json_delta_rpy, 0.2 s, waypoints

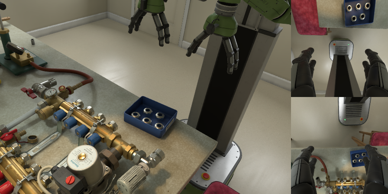R 322 -217 986, 0 0 -100, 0 100 0, 126, tips 18 -74 147, 18 74 147, -18 74 147, -18 -74 147. L 315 41 986, 0 0 -100, 0 -100 0, 126, tips 18 74 147, 18 -74 147, -18 -74 147, -18 74 147. Camera 1016 292 1338, -65 -46 -60, -63 77 9

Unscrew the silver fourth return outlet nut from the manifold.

{"right": {"position": {"x": 0.6, "y": -0.2, "z": -0.4}}, "left": {"position": {"x": -0.4, "y": 0.2, "z": -0.3}}}
